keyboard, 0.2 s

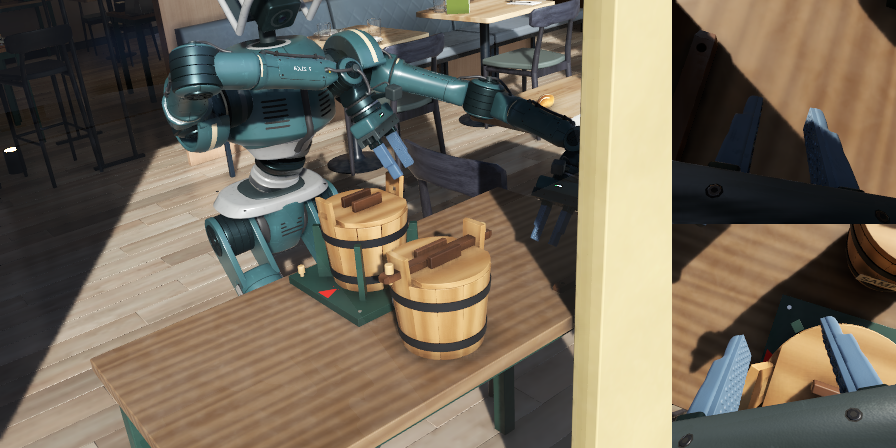R 75 502 1372, 46 87 -20, -41 0 -91, 56. L 359 690 1371, -46 80 -38, -63 0 77, 33. Base. Camera 756, -4 41 91, 99 11 0

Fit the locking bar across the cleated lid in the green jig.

B 6 21 -0.4
